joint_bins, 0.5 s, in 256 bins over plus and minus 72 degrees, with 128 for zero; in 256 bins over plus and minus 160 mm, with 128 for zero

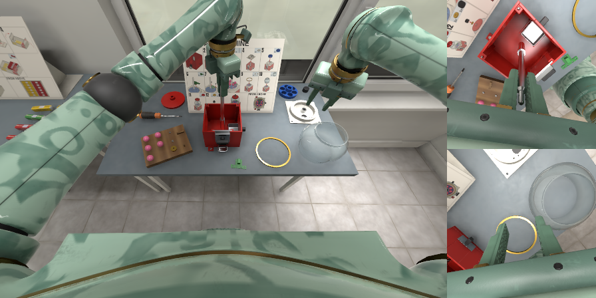R joints 86 56 -71 108 114 -120 -60, 520 -304 220, 18 -10 -98, -50 -87 0, 40. L joints 86 -2 -58 62 116 -142 -132, 569 -1 233, 0 0 -100, -88 -48 0, 12. Torso joints 280. Base. Head 0 60. Camera 158 -1 558, 50 0 -86, -1 -100 0

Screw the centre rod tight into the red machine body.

128 128 128 128 128 128 128 93 126 127 131 128 127 125 111 0 128 128 128 128 128 128
